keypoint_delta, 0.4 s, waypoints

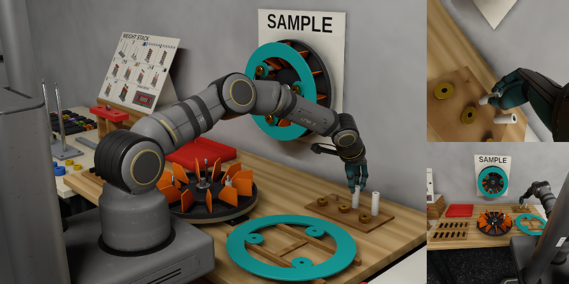R 349 565 1273, 0 100 0, 65 0 76, 11, tips 13 28 105, 18 51 105, 3 52 105. Base. Camera 1430, -1 31 95, 100 4 0

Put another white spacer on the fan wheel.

R500471500507500510492500492t500505498i500498499m500498500 B500500500
